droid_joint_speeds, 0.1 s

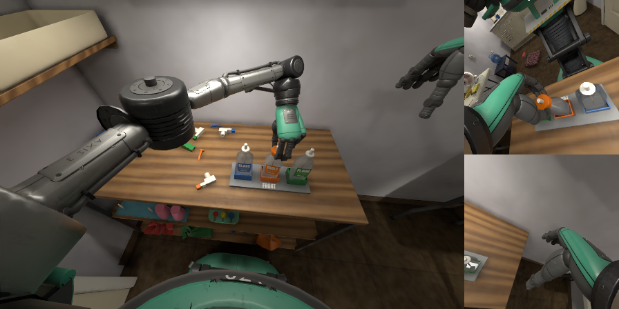R joints 72 79 -40 117 71 -89 42, 477 -352 355, 0 0 -100, 98 -18 0, 96, tips 15 -12 123, 21 106 124, 4 106 125, -13 107 122, -28 104 102. L joints 91 -9 -90 41 120 -103 -114, 451 -94 173, 0 0 -100, 97 23 0, 30, tips 15 -23 125, 24 -68 125, 7 -69 125, -10 -43 56, -22 -41 51. Torso joints 258. Base. Camera 127 9 545, 62 8 -78, 11 -99 -1

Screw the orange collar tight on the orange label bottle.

[0.00, 0.00, 0.00, 0.00, 0.00, 0.00, 0.00, 0.00, 0.000, 0.000, 0.000, 0.000, 0.000, 0.000, 0.000, 0.000, 0.000, 0.000, 0.000, 0.000, 0.000, 0.000, 0.000, 0.00, 0.01, 0.00, 0.01, 0.00, 0.00, 0.01, 0.64, -0.001, 0.018, -0.001, 0.000, 0.000, 0.000, 0.000, 0.000, 0.000, 0.000, 0.000, 0.000, 0.000, 0.000, 0.000, 0.000, 0.000, 0.000, 0.00]
